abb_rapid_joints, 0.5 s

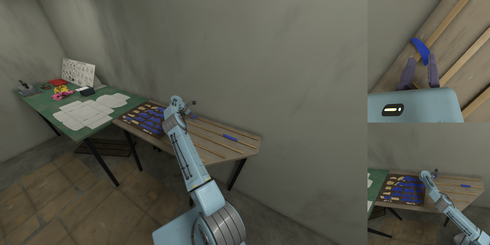R joints -1 71 -43 44 -27 78 -116, 733 -279 52, -9 -70 -71, -99 13 -1, 27. Torso joints 420. Head -26 38. Camera 17 147 621, 71 -35 -62, -44 -90 0
MoveAbsJ [-1.2,70.8,-42.8,43.6,-26.5,77.6,-116.0], vmax, fine, tool0;
g_MoveTo 27.2;
Set_torso [420.5];
Set_head [-26.1,38.0];

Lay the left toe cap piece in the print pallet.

MoveAbsJ [-1.2,70.9,-42.5,44.4,-26.7,76.5,-116.5], vmax, fine, tool0;
